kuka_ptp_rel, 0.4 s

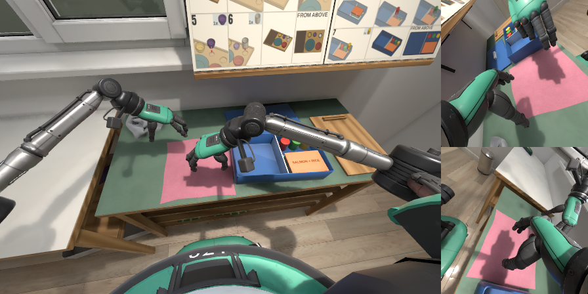R joints 48 45 -62 122 69 -62 -15, 356 -12 131, 0 1 -100, 17 99 1, 75, tips 15 1 124, 24 91 125, 6 92 125, -10 40 66, -21 39 60. L joints 53 40 -50 88 88 -73 -52, 500 120 130, 0 -1 -100, -9 100 -1, 96, tips 15 12 123, 21 -106 124, 4 -106 125, -13 -107 122, -28 -104 102. Torso joints 282. Base. Head -8 49. Camera 112 -8 568, 58 -9 -81, -14 -99 1

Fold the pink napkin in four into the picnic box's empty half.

R: PTP_REL {A1 0.10, A2 -0.26, A3 -0.10, A4 -0.09, A5 -0.18, A6 -0.15, A7 0.19}
R: GRIP(75.6)
L: PTP_REL {A1 -0.09, A2 0.12, A3 0.09, A4 -0.05, A5 0.15, A6 0.01, A7 -0.21}
SET_base({forward 0.2, left 17.9, turn_left 0.26})
